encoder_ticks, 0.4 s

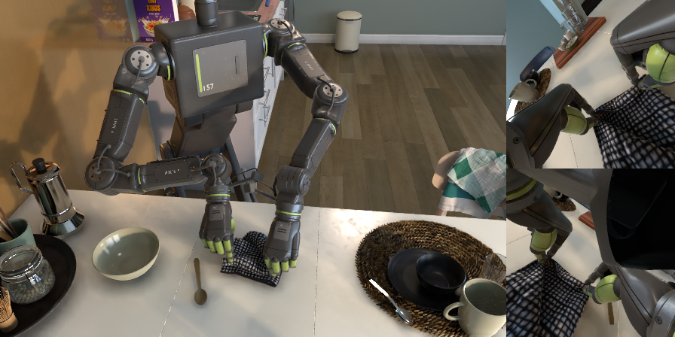R joints 39 36 -60 111 4 -93 92, 510 -182 51, 23 3 -97, 82 -55 17, 0, tips 15 38 124, 17 52 126, 6 45 62, -10 43 56, -22 42 51. L joints 73 2 -93 55 -111 41 -165, 589 -100 37, 0 0 -100, -70 71 0, 0, tips 15 -38 125, 16 -53 126, 6 -45 64, -10 -43 56, -22 -42 51. Torso joints 383. Camera 1182 -425 814, -74 35 -58, 45 89 -4
2491,2454,1365,3312,2089,992,3094,0,15,38,124,17,52,126,6,45,62,-10,43,56,-22,42,51,2881,2068,995,2675,783,2519,166,0,15,-38,125,16,-53,126,6,-45,64,-10,-43,56,-22,-42,51,383

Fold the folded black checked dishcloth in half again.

2491,2454,1365,3312,2089,993,3094,0,20,75,104,25,14,103,6,45,63,-11,44,55,-21,41,51,2879,2050,998,2646,774,2500,172,17,15,-24,125,15,-70,125,6,-44,71,-10,-40,65,-21,-39,59,383
